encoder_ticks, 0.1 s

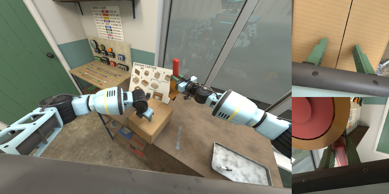R joints 75 39 -77 88 -32 -13 91, 666 -117 338, 82 57 0, -56 80 -23, 22. L joints 81 24 -88 96 63 -74 41, 474 45 139, 21 -15 -97, -55 -83 1, 55. Torso joints 509. Base. Head 6 43. Camera 106 8 660, 73 7 -68, 10 -99 0
2905,2497,1175,3052,1682,1904,3081,22,2968,2319,1043,3142,2764,1202,2513,55,509,0,0,2048,2115,2537

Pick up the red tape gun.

2799,2421,1360,2911,1586,2165,3099,0,2965,2319,1042,3140,2764,1204,2510,56,509,0,0,2048,2114,2537
